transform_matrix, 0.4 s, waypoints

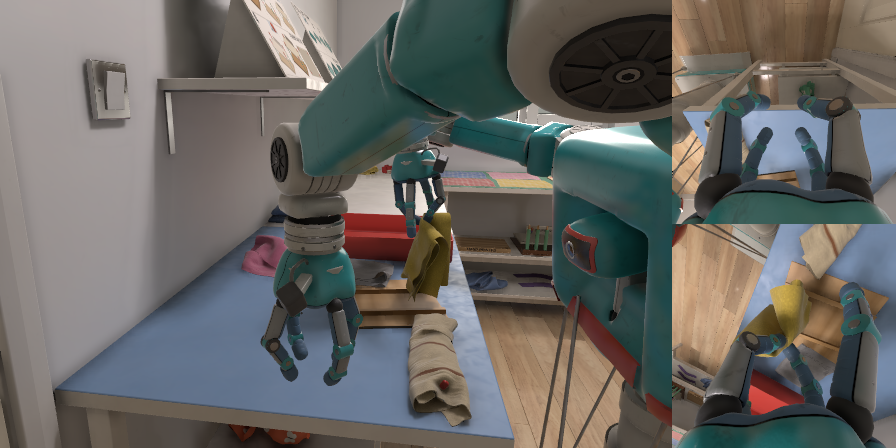R 355 -188 174, -19 -2 -98, 94 -30 -18, 0, tips 0 -6 121, 76 0 122, 0 7 120, -75 0 122. L 483 208 110, 0 0 -100, 74 67 0, 44, tips 0 29 123, 29 0 123, 0 -29 123, -28 0 123. Base. Camera 405 646 371, 12 -96 -24, -99 -13 0
right matrix: 0.286 0.938 -0.193 0.355 0.955 -0.295 -0.018 -0.188 -0.074 -0.179 -0.981 0.174; gripper: 0.000; thumb: 0.000 -0.006 0.121; index: 0.076 0.000 0.122; middle: 0.000 0.007 0.120; ring: -0.075 0.000 0.122
left matrix: -0.672 0.741 0.002 0.483 0.741 0.672 0.003 0.208 0.001 0.003 -1.000 0.110; gripper: 0.044; thumb: 0.000 0.029 0.123; index: 0.029 0.000 0.123; middle: 0.000 -0.029 0.123; ring: -0.028 0.000 0.123
base: 0.000 0.000 0.000

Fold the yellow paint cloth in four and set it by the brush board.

right matrix: 0.168 0.963 -0.210 0.343 0.983 -0.180 -0.037 -0.206 -0.074 -0.200 -0.977 0.166; thumb: 0.000 0.009 0.109; index: 0.075 0.000 0.122; middle: 0.000 -0.016 0.102
left matrix: -0.672 0.741 0.002 0.483 0.741 0.672 0.004 0.208 0.002 0.004 -1.000 0.109; index: 0.029 0.000 0.124; ring: -0.029 0.000 0.123
